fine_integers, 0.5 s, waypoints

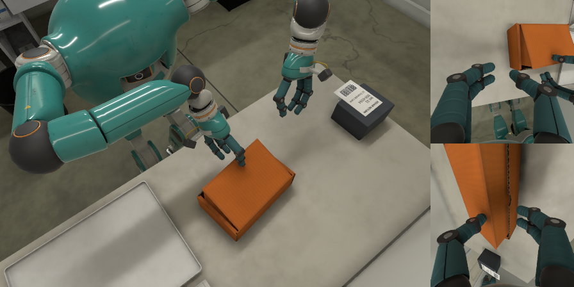R 536 8 107, 44 11 -89, -89 -6 -45, 50, tips 0 -36 146, 12 31 147, -12 32 146. L 551 190 159, 25 -34 -91, -9 -94 33, 24, tips 0 21 145, 12 -20 147, -12 -20 147. Base. Camera 814 -232 794, -42 29 -86, 64 77 -5
53577,812,10703,-20094,18399,-3641,5020,0,-3563,14553,1151,3141,14703,-1152,3193,14629,55119,18987,15871,27712,-642,3712,2367,0,2070,14546,1151,-2016,14680,-1152,-1999,14670,0,0,0

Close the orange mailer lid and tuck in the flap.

53267,586,9418,-22254,20283,-293,4790,0,-3220,14539,1152,3186,14712,-1152,3239,14619,55143,18986,15865,27711,-643,3709,2413,0,2078,14543,1152,-2006,14685,-1152,-2069,14709,4,10,2
